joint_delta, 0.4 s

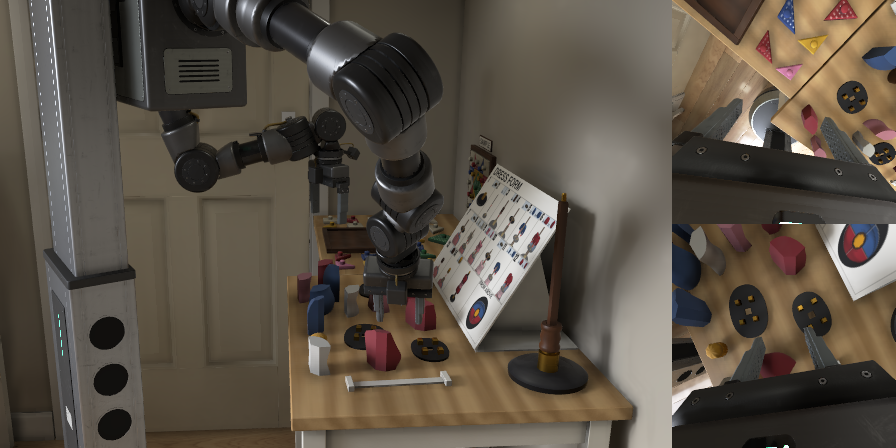R joints 8 75 -64 113 -15 -16 48, 310 -390 82, 32 35 -88, 75 -67 1, 56. L joints 14 -5 -28 99 6 -114 23, 451 74 142, 0 0 -100, 0 -100 0, 110. Torso joints 886. Base. Camera -397 -1294 556, 52 81 -26, 85 -53 1

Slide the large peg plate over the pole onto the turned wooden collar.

R491442486558482376494500 L500500500499500501500500 B500500500
